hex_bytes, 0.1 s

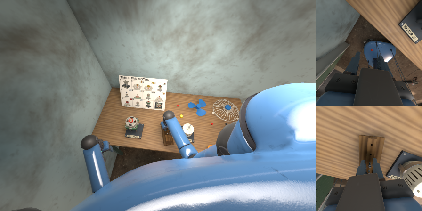R 68 894 345, -1 100 0, 92 1 39, 22. L -342 808 152, 0 100 0, 93 0 37, 52. Base. Camera 1757, 0 84 54, 100 0 0

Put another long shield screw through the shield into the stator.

800800800800800800FFF800800800800800800713800800800
